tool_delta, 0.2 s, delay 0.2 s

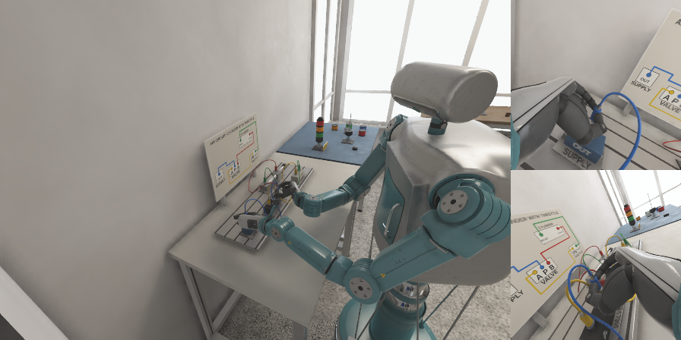R 40 619 894, -86 29 42, 42 -7 90, 2, tips 17 34 106, 19 58 108, 7 45 63. L -97 638 760, -18 42 89, 98 6 17, 2, tips 18 -34 107, 18 -58 108, 6 -45 62. Base. Camera 1589, -4 49 87, 100 9 0

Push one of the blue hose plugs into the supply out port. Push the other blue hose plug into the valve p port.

R492499524500500500498t501508497i501493496m500500500 L499508501504503501498t500493496i501506497m500500501 B500500500
